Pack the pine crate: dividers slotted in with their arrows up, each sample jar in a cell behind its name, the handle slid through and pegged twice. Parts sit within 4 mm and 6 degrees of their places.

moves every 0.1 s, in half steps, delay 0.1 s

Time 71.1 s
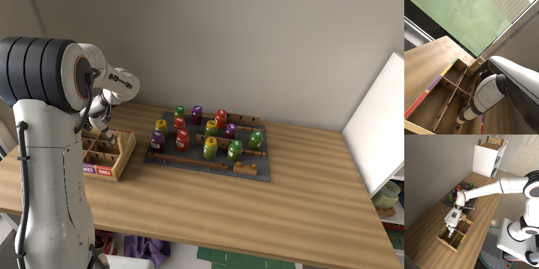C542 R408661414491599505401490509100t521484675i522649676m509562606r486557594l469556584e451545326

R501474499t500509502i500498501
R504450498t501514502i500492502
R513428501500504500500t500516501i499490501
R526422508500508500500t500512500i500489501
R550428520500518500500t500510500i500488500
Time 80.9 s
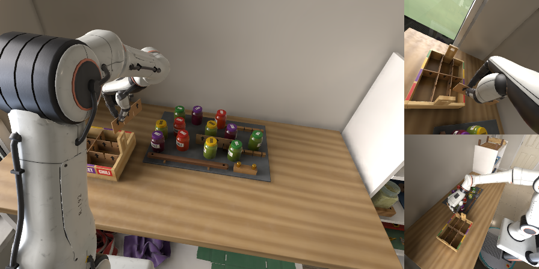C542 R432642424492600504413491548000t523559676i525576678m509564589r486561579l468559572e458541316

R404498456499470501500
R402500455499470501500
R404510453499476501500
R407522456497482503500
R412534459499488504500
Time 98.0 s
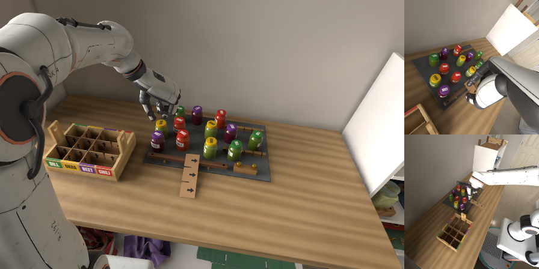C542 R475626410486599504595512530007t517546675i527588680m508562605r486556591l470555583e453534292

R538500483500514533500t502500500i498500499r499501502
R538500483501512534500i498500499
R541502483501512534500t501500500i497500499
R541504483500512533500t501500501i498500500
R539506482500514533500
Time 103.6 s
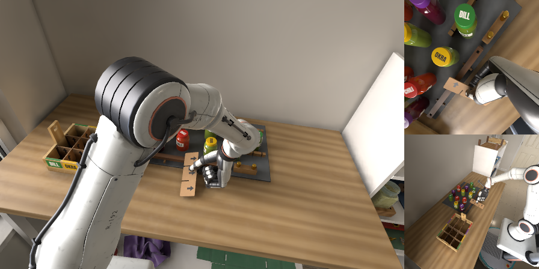C542 R509677394420557519559581503000t522556676i524574677m509562594r486558584l469558576e486548317

R499492499
R499490499m500502498r500502498l500501498
R499486499
R499476499
R499468499t501527489m500500499r499502499
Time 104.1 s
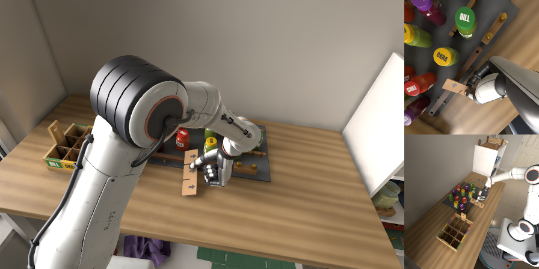C542 R509674394420558519559581503000t524556676i531573678m509564590r486560580l469559573e485547315

R500464500
R499466499
R499466499
R499472499t504526489i497477488
R500486500t506527489i498475488
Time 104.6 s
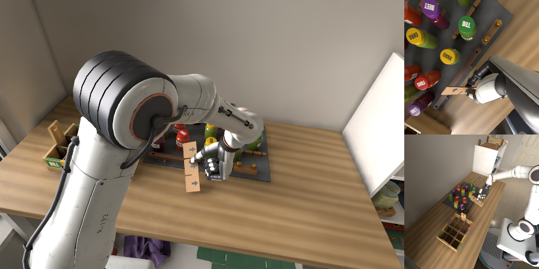C542 R508665394421558519559580503000t522557676i531573678m509564589r486561579l469559572e481544312

hold
Rt510527489i503476489
hold
R498490496t511524491i504479491
R497470492t511522492i503481492
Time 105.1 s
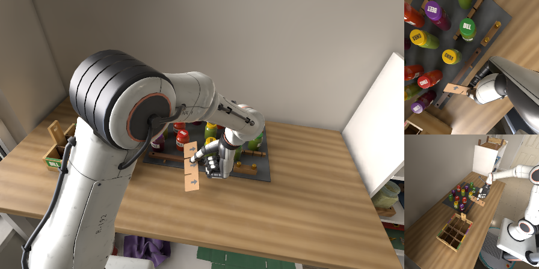C542 R509664394420558519559581503000t518558675i524574677m509564589r486561579l469559572e481544312

R495446487t511520493i503482493
R492426485t511519493i503484494
R487416485499500499500i503485494
R477412487498502496500t510518494i502485494
R459418491497504492500
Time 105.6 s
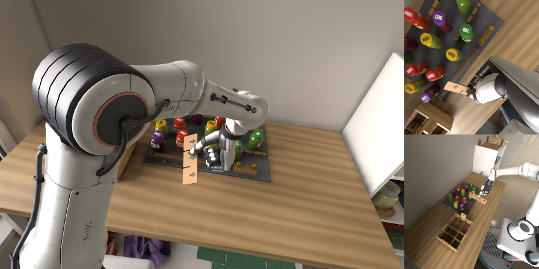C542 R507649391421558520560580503000t520557676i524575678m509564589r486561579l469559572e474539304

R434432501491506483500
R415454511488508475500t510518494i502487495
R404474520486510471500
R403488521486512471500
R403494524488512469500
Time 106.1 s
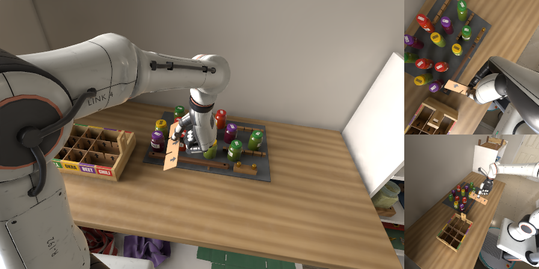C542 R490634392436574521574567492000t520557676i523575678m509564589r486561579l469559572e458534290

R403494524488510469500
R403494524486512471500
R405496526486512471500
R405498526486512471500
R402500526488512472500
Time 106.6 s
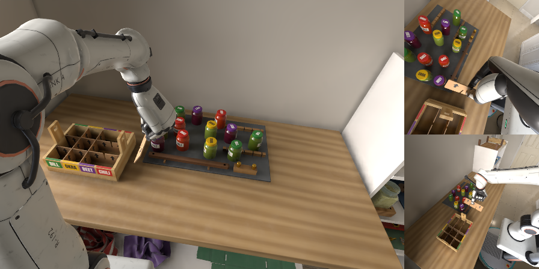C542 R465633398464592517589539476000t520557676i523575678m509564589r486561579l469559572e453534291

R405500526488512472500
R405500526488512472500
R403504527486514471500
R406514527486514474500
R410532531488512475500
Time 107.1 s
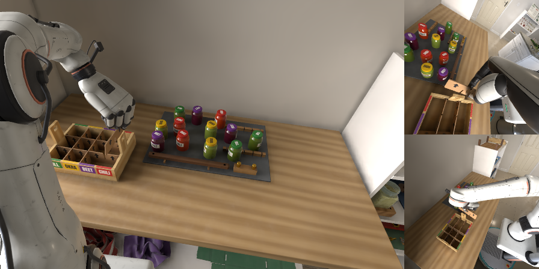C542 R440633404496599510592508461000t520557676i523575678m509564589r486561579l469559572e443540312

R425550533489510479500
R450570533493506487500
R474580528496502496500
R492568520
R499546513500500503500
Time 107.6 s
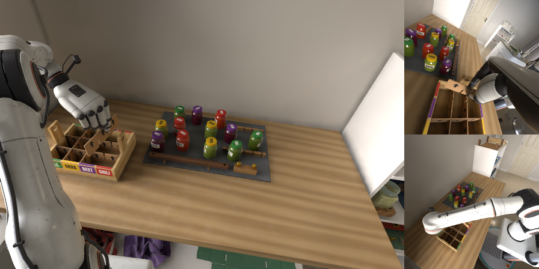C542 R423647412515599501588487454000t520557676i523575678m509564589r486561579l469559572e427556334

R503520506
R504506501
hold
hold
hold
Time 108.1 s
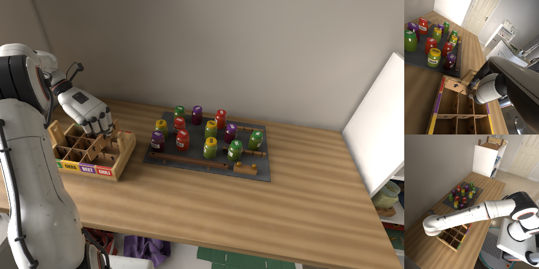C542 R423654414514599501588488454000t520557676i523575678m509564589r486561579l469559572e425559337

hold
R506498497
hold
hold
hold
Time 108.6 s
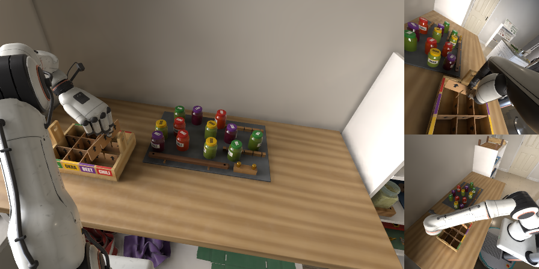C542 R423654414514599501588488454000t520557676i523575678m509564589r486561579l469559572e426559337

R503498497499490501500
R501500496500480503500
R500498494502478504500
R501498496500478503500
R503498497499486501500
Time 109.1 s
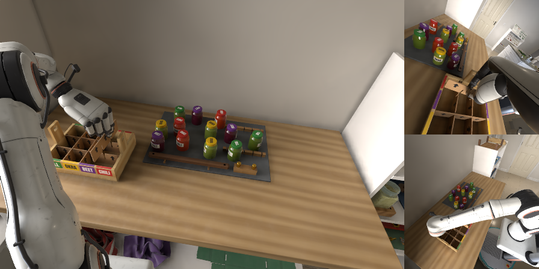C542 R423654414511599503594490467000t520557676i523575678m509564589r486561579l469559572e426556334

hold
hold
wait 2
R500500497
R500502497
R501504499
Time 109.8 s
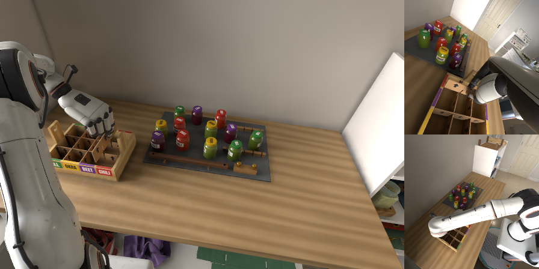C542 R423654414511599503595490471000t520557676i523575678m509564589r486561579l469559572e427554332

R501504499
R501504499501500501500
R503506497
R503508497
R501510499
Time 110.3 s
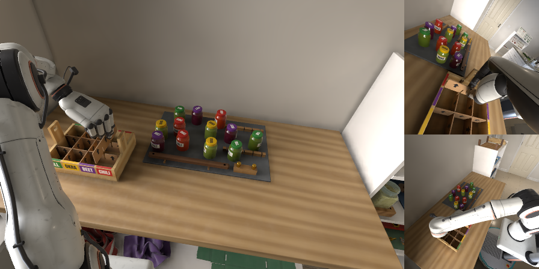C542 R423656414510599503595491471000t520557676i523575678m509564589r486561579l469559572e427555332

R501512499
R503514497
R503508497
hold
hold
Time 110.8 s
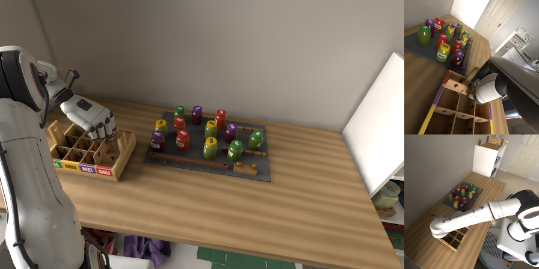C542 R423660414511599503595491471000t520557676i523575678m509564589r486561579l469559572e426556333

hold
hold
R501508499
R501516499
R503522497
R503524497
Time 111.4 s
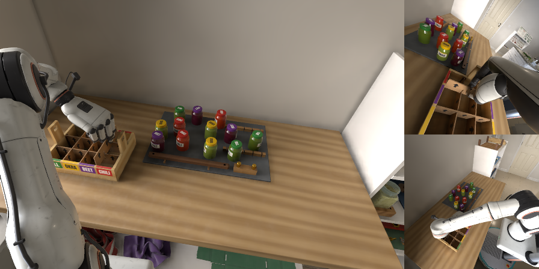C542 R423662414511599503595491470000t520557676i523575678m509564589r486561579l469559572e426556334

R501526499
R501528499
R501528499
R500524497
R501514499
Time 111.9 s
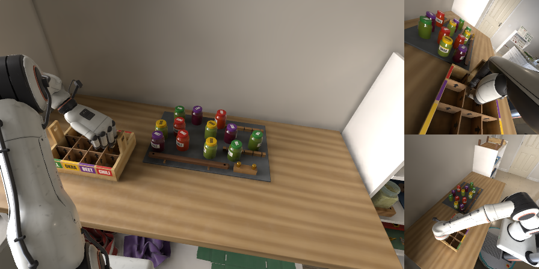C542 R423670414511599503595491470000t520557676i523575678m509564589r486561579l469559572e425559337

hold
hold
hold
hold
Rt508513496i501490497
Rt503504499i501497499
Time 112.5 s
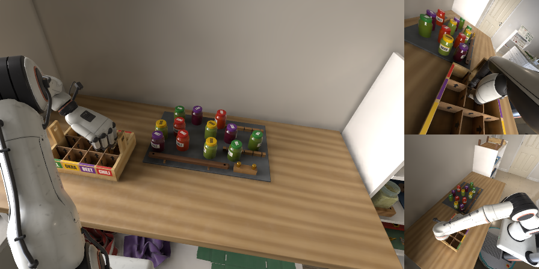C542 R423671414510599503595491471000t520557676i523575678m509564589r486561579l469559572e424560337

Rt500499500i500500499
Rt500499500i500501500
Rt500498500i499502500
Rt501498500i500502500
Rt500496500i499505500m500499502r500499502l500499502
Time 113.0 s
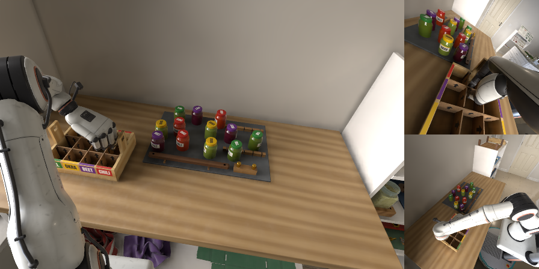C542 R423671414510599503595491471000t520554676i523577678m509564589r486561579l469559572e424560337

Rt501496500i499506500m500500503l500500504
Rm500498510r500497508l501499505
Rm500499506r500498505l502497508
R501494496m499499509r501496506
R501478496m499500507r500498505l501498504
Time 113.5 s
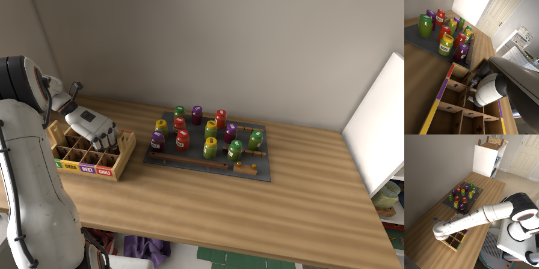C542 R423671414510599503595491471001t521550676i522583678m509562597r486558586l469557579e424560337

R501458496m500500507l500500503
R505448480r500500503l500500502
R507452463r500501502
R508472453r500501502
R509492456
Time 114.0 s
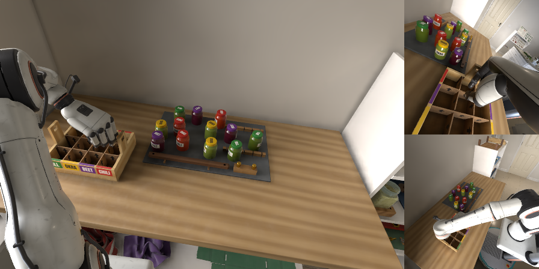C542 R424662410510599503595491471001t521550676i522583678m509562605r486556592l469556584e427554331

R508500471
Rr500500501
R503498497497500500500
hold
hold
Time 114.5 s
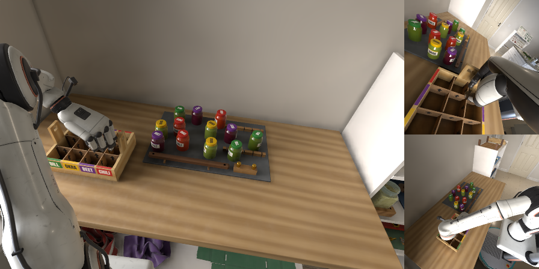C542 R425661404510599503595491471001t521550676i522583678m509562605r486557594l469556584e428551327

Ri500501500
Rt500493502i500510503m499500506
R501498499t500474504i500528504m498505529
Rt500455503i503543503m497535559
Rt501450498i507547498m498568562
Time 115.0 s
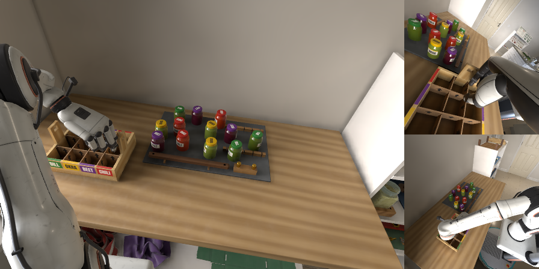C542 R424661404510599502595491471029t521532680i522602682m508563628r486557594l469556584e428551328

Rt501461494i506534496m500577536
Ri504522495
Ri505517495m503522500
Ri506513496
Ri506507498m501503500
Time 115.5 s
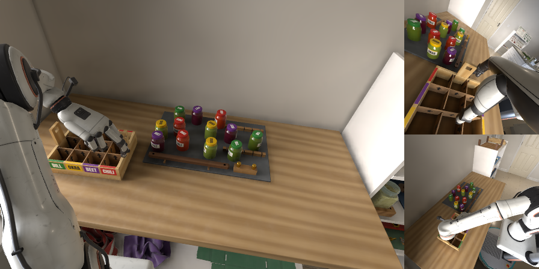C542 R425661404510599503595491470136t522484675i530650676m508648678r486557594l469556584e428551328

Ri506503499
Ri505499500
Ri504498501
Ri502498501
hold
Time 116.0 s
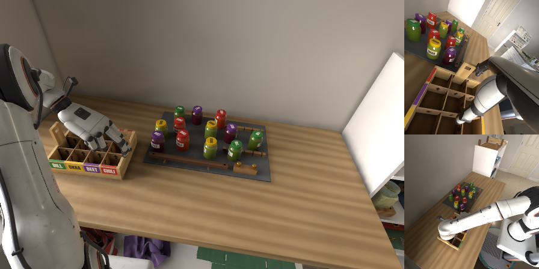C542 R425661404510599503595491470136t522484675i536651676m509649678r486557594l469556584e428551327

Ri501499500
Ri500499500
hold
Ri499500500
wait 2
Ri500499500
hold
Ri500499500
hold
Ri499498501
Rt500505502i499494503m500499500
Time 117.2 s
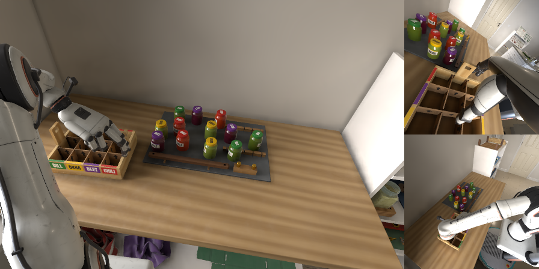C542 R425661404510599503595491471136t522484675i534648677m509649678r486557594l469556584e428551328

R501482499t500513502i500488502m500493500
R503458500t500517502i500486501m500488500
R513434504497492500500t500512500i501491499m500489500
R527422509494484500500t499509499i501492499m500489499
R541432514490474499500t500510500i501490500m500489500
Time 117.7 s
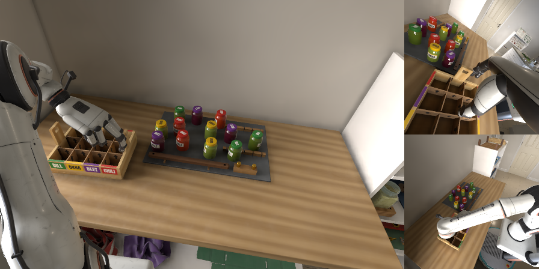C542 R426653404510599502596491473113t522501677i533633678m509638678r486557594l469556584e430548325

R552450521489468498500t500512500i501502500m500488500
R557472521489464498500t500512500m500488500
R559484519487464499500t500509500m500488500
R559490519486464498500t500509500m500488500
R557490521489464498500t500508500m500488500
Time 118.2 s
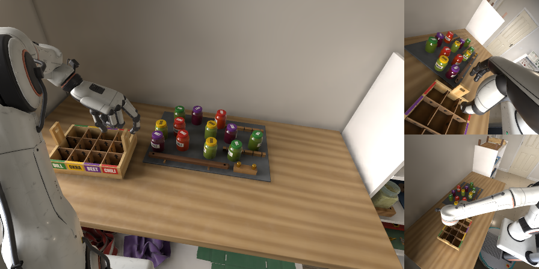C542 R439642410511599494599489503088t521517677i534633678m508619678r486557594l469556584e437544319

R557492518489464498500t500500499i500496501m501500500r500500499
R557492518489464498500t500497500i500499500m500499500r500501500
R556494519489466498500t500501500i500494500m500497500
R557494521490464499500t500503500i500490499
R557494521490464499500i500489500
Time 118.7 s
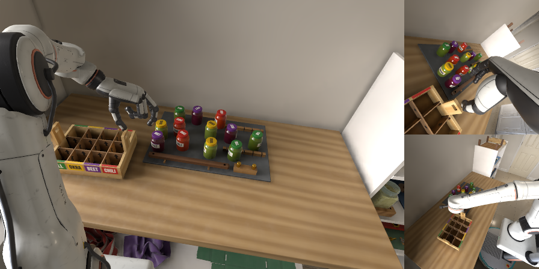C542 R454640416516598486592490537078t521521677i534630678m509610678r486557594l469556584e443541316

R557494518490464499500t500503500i500488500
R560496521489464498500i500487500
R563502521490466499500i500488500
R573516525490466499500t500505499i499500500m500497499r500500499l501500499
R583530529490468499500t500499500i499500500m501500500r500499500l501500500
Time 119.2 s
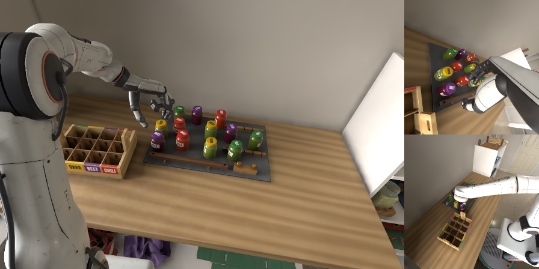C542 R470639422523595480574496567062t521525677i534610678m509607678r486558594l469556584e448540314

R584546530494478500500t500501500i500497500m500499500
R577558526500488500500t500505500i500493500m500497500r500500497l500500498
R561556516t500499500i500498500m500501500r499500500l500500501
R544542511r500500501l500500501
R524524506
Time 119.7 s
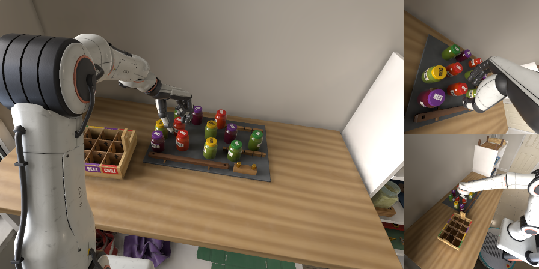C542 R491652430526594478561501579054t522530676i533606678m509605678r486557592l470556583e454543322

R509508503
R501500499
hold
R500500497500500500500
hold
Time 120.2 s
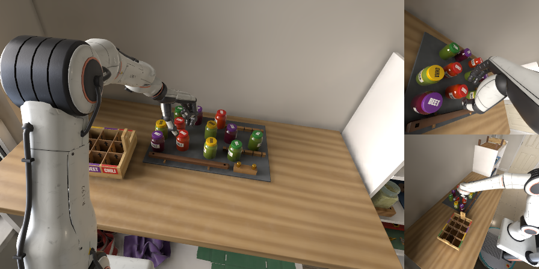C542 R494655431527594479562500579060t521526676i533607678m509607678r486557594l470556584e456544324

R500502497t500504500i500496500m500496500
R501510499t500505500i500495500m500495500
R500518500i500495500m500495500
R499522499t500504500i500495500m500495500
R500520497i500495500m500495500
R500520497t500503500i500495500m500495500
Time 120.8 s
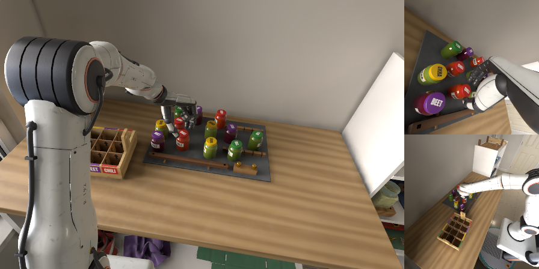C542 R494659431526594479562500579049t521531676i533601678m509601678r486557594l470556584e456545326

R501516499t500503500i500495500m500495500
R500508497t500504500i500495500m500495500
R500500497t500504500i500495500m500495500
Rt500501500i500499500m500499500
Rt501511498i500495498m500496498r500501497l500500498
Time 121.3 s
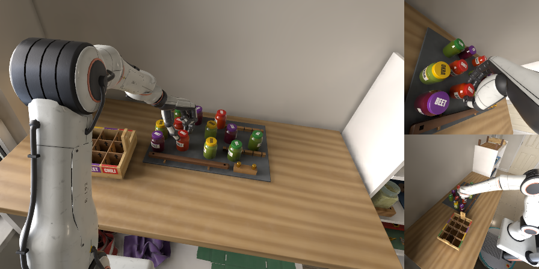C542 R494662431527594479562500579038t522534677i533594679m509594678r486557594l470556584e456546327

Rt502522495i499490497m499491496r500500496l501500496
Rt502527492i498487496m499488495r500500496l501501496
Rt502526493r500500496l501501496
Rt502526493i498486497m500487496r500500496l501501496
Ri498485496r500500496
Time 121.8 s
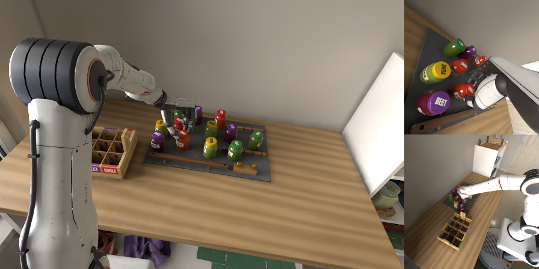C542 R494663431526594479562500579035t522537676i533594678m509593677r486557588l470557579e456546327

R501494499r499501496l500501497
R501480499r499501496l500501497
R501462499
R500442500m499487495r500501497l500501497
R499428499
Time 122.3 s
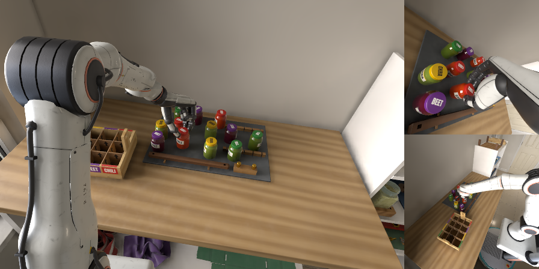C542 R494658431526594480562500579035t522537676i533593678m509593678r486558582l470558574e456545325

R499414499r500502498l500501498
R500406497
R501402499
R497404497r499502499
R487406493499496501500
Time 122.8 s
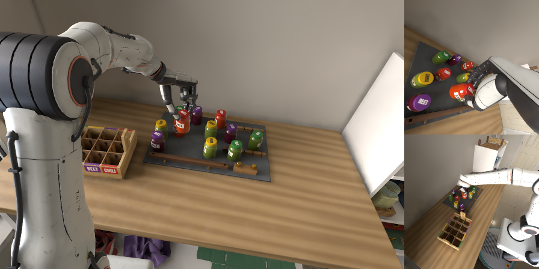C542 R494634431527594480561500579035t522537676i533593678m508593678r486560580l469559572e455541317

R470414488499492499500
R441432481499486499500
R414456472500482500500
R400478466499478501500
R397492464499476501500
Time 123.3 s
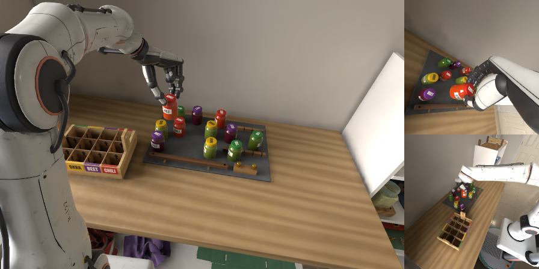C542 R479616426529594483552499586035t522537676i533593678m508593678r485561580l469559572e452537306

R396498465499476501500
R394498464499476501500
R394500464499476501500
R394502464499476501500
R398506465499478501500
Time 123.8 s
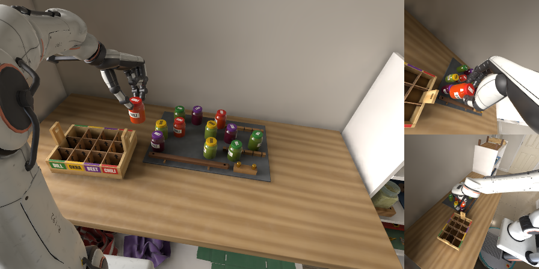C542 R450616417533594490530499595035t522537676i533593678m508593678r485561580l469559572e450534293

R404520468499478504500
R421550473499482504500
R444578481497488503500
R471596490497494503500
R491594495500498503500
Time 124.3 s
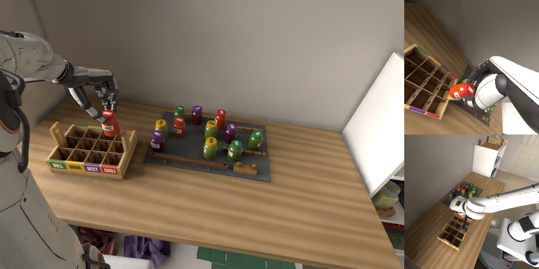C542 R429629410534594495515500599035t522537676i533593678m508593678r485561580l469559572e449534290

R500576497
R501550499
R503522497
R503504497
hold
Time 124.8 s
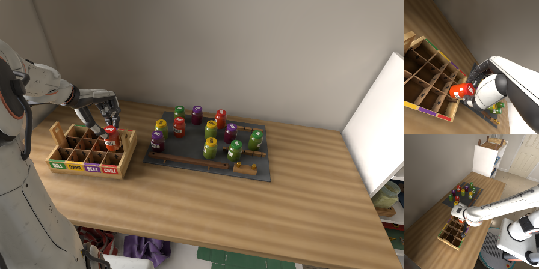C542 R429644410534594495514500599035t522537676i533593678m508593678r485561580l469559572e446535296

hold
R504486504500494500500
R509476508501490501500
R509472508501490501500
R507476507501492501500
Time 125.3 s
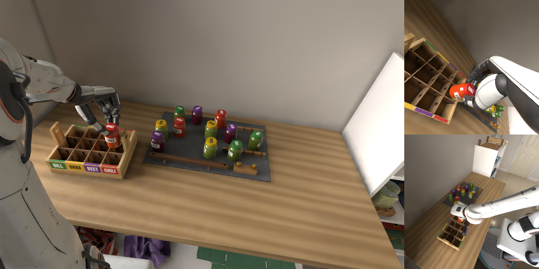C542 R430641411533594497510500600035t522537676i533593678m508593678r485561580l469559572e447535294

R504484504
R503492500500498500500
hold
hold
R504512498
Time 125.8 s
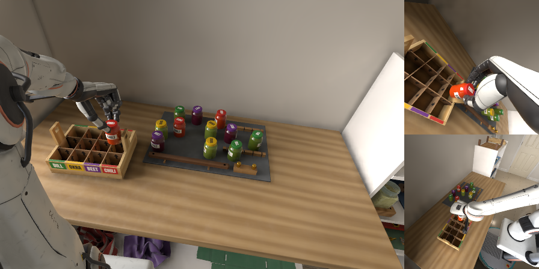C542 R430639412533594498506500600035t522537676i533593678m508593678r485561580l469559572e448534293

R508530497
R511538497
R508536497
R506540497
R501544499
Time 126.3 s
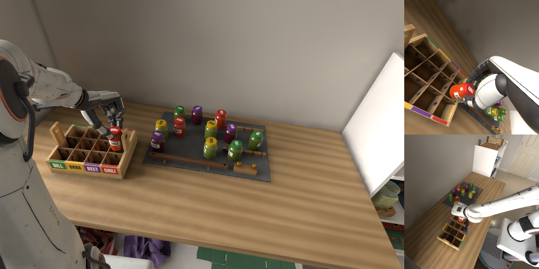C542 R432648412533594498506500600035t522537676i533593678m508593678r485561580l469559572e447535296

R501552499
R501552499
R503542497
R501526496
R500512497
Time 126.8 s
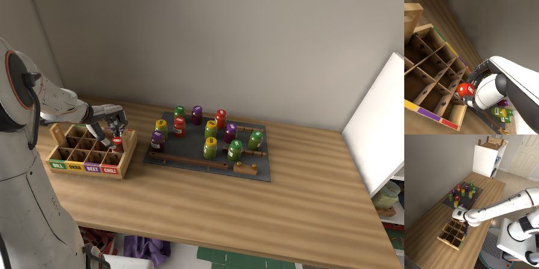C542 R432661412533594498507500600035t522537676i533593678m508593678r485561580l469559572e444537303

hold
hold
Rt501520495i499489497m500490496
Rt500507499i500496499m500497499
Rt500499500i500501500m500501500
Rt500499500m500501500
